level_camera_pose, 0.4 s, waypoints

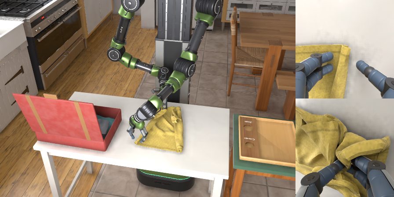R 89 1196 1650, 0 88 -47, -1 47 88, 0, tips 0 -4 145, 12 3 146, -12 4 148. L -76 1203 1376, 0 100 1, -91 0 41, 40, tips 0 29 146, 12 -28 146, -12 -28 147. Base. Camera 1232, -1 56 83, 100 1 0
R522799662500588453499547588000t500500500i500500500m500500500 L481801594500600501409500541040t500500500i500500500m500500500 B500500500

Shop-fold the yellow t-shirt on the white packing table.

R522799662500588452500548588000t500531479i500476486m500472484 L481803594500600500409500541040
